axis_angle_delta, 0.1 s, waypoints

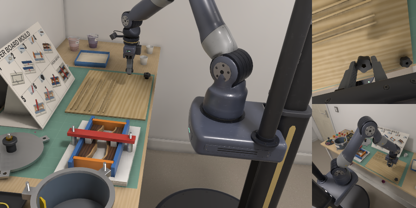R 439 -295 901, 1 0 -100, -2 -100 0, 33. Base. Camera 277 1021 1501, 2 -86 -50, -99 -7 8

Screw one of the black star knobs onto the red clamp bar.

position: -0.5 3.0 3.7; rotation: 0.00 0.04 1.00 12.2; gripper: 1.9
base: 0.0 0.0 0.0
